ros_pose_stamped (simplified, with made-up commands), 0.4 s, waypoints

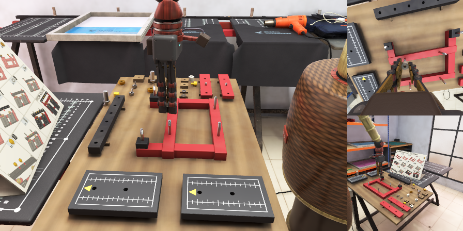R 516 109 134, 0 0 -100, 1 -100 0, 19. Camera 370 729 461, 18 -85 -50, -98 -21 -1
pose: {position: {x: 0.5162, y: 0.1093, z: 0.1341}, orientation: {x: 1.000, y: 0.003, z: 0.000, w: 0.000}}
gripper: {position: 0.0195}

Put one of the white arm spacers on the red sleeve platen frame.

pose: {position: {x: 0.5147, y: 0.1094, z: 0.1087}, orientation: {x: 1.000, y: -0.001, z: -0.001, w: 0.001}}
gripper: {position: 0.0137}
